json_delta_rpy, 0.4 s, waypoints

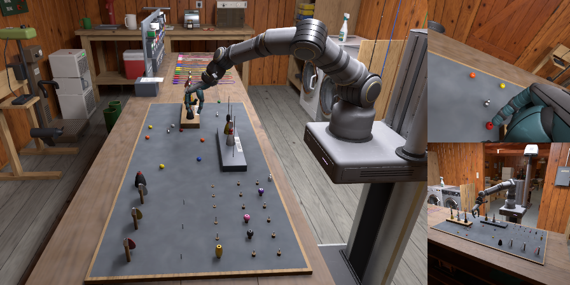R 580 -149 116, 5 23 -97, 90 -43 -6, 14, tips 13 21 105, 13 58 106, 5 37 62. Base. Camera 572 907 535, -5 -88 -46, -100 6 0

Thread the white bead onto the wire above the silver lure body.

{"arm": {"position": {"x": 49.5, "y": -48.2, "z": -28.5}, "rotation": {"roll": -3.1, "pitch": -1.0, "yaw": -30.0}, "thumb": {"thumb_x": 0.2, "thumb_y": -0.6, "thumb_z": 0.0}, "index": {"index_x": -0.9, "index_y": 0.7, "index_z": -0.1}, "middle": {"middle_x": 0.0, "middle_y": 0.1, "middle_z": 0.2}}, "base": {"forward": 0.0, "left": -0.1, "turn_left": 0.0}}
